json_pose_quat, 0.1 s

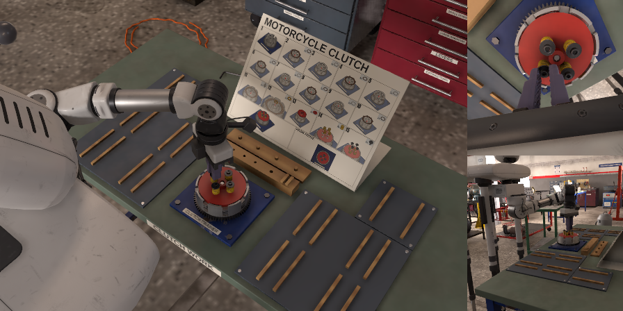R 597 23 99, -1 -1 -100, -41 -91 2, 14. Base. Camera 34 -473 1026, 51 40 -76, 62 -79 0
{"arm": {"position": [0.597, 0.023, 0.099], "rotation": [0.008, 0.977, -0.212, -0.001], "gripper": 0.014}, "base": [0.000, 0.000, 0.000]}

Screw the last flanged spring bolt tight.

{"arm": {"position": [0.597, 0.023, 0.100], "rotation": [0.009, 0.977, -0.212, 0.001], "gripper": 0.024}, "base": [0.000, 0.000, 0.001]}
